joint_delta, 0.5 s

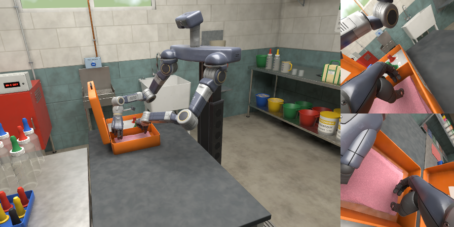R joints 63 41 -75 83 55 -74 -56, 488 -269 56, 3 -25 -97, 46 86 -21, 24, tips 15 28 124, 24 67 125, 7 67 125, -10 40 66, -21 39 60. L joints -3 48 -85 67 97 -38 -63, 315 -229 56, -9 -30 -95, 27 91 -31, 24, tips 15 -27 124, 24 -66 125, 6 -67 125, -10 -40 66, -22 -39 59. Torso joints 653. Base. Camera 1047 1043 741, -57 -74 -36, -78 62 -4

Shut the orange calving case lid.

R496528518542516457535499t500500500i500500500m499501500r500500500l501500499 L523531490552480488561499t500501500i500500500m500500500r500500500l500500500 B500500500
